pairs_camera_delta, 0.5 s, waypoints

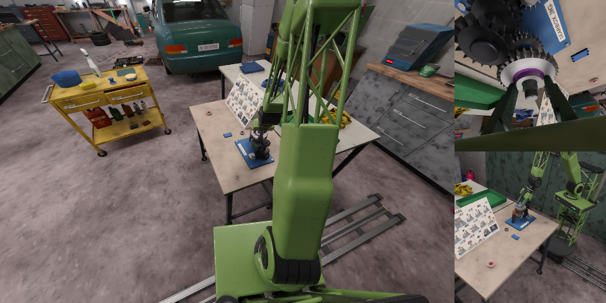R 198 -123 936, 2 18 98, -100 -2 2, 50. Base. Camera 793, 0 -65 -76

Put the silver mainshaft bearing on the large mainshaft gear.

position x=-5 y=-10 z=-36 rotation rx=-0.3 ry=-0.2 rz=-0.2 | base forward=+0 left=+0 turn_left=+0.0
